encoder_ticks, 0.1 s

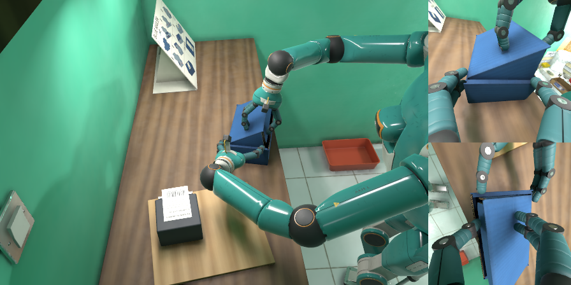R joints 87 31 -52 90 67 -93 59, 537 16 119, 22 18 -96, 95 17 25, 56, tips 0 -40 146, 12 33 147, -12 33 147. L joints 67 48 -52 64 141 -65 9, 567 78 78, -4 -94 -34, -99 -1 14, 110, tips 0 64 145, 12 -63 147, -12 -65 146. Torso joints 451. Base. Camera 284 903 907, 31 -67 -68, -93 -37 -6
3038,2399,1459,3071,2806,995,2719,56,0,-40,146,12,33,147,-12,33,147,2816,2591,1454,2779,3656,1314,2148,110,0,64,145,12,-63,147,-12,-65,146,451,0,0,2048

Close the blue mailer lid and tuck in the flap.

3016,2413,1449,3123,2760,1018,2750,39,0,-33,146,12,31,146,-12,30,146,2815,2592,1453,2780,3656,1314,2150,108,0,64,146,12,-63,147,-12,-59,147,451,0,0,2048
